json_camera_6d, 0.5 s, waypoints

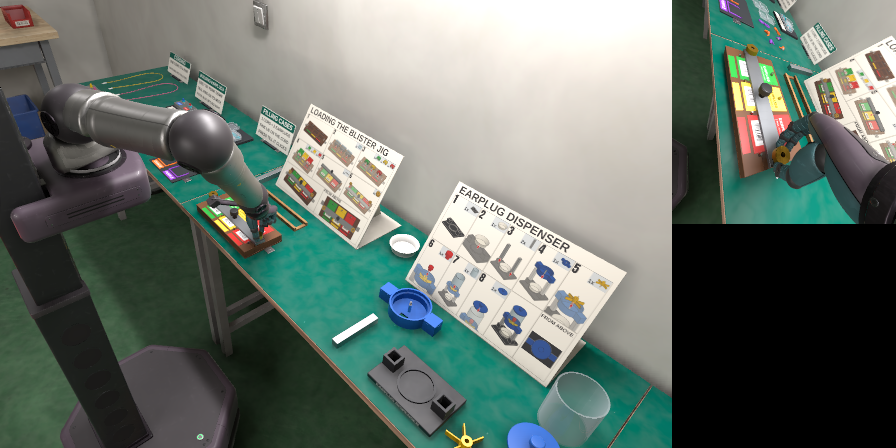R -223 29 1287, -5 79 61, 1 -61 79, 20, tips 12 29 124, 23 64 125, 6 64 124, -10 40 60, -21 40 54. Base. Camera 1683, 5 -78 -62
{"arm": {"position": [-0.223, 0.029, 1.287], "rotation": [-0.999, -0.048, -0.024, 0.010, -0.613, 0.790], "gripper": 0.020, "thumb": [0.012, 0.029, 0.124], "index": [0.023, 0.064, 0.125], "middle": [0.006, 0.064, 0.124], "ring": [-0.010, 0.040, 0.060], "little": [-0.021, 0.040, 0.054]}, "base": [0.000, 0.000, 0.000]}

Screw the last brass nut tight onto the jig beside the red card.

{"arm": {"position": [-0.221, 0.028, 1.287], "rotation": [-0.491, -0.558, 0.669, 0.870, -0.272, 0.412], "gripper": 0.005, "thumb": [0.020, 0.051, 0.117], "index": [0.022, 0.053, 0.122], "middle": [0.006, 0.055, 0.121], "ring": [-0.010, 0.041, 0.057], "little": [-0.021, 0.041, 0.052]}, "base": [0.000, 0.000, -0.001]}
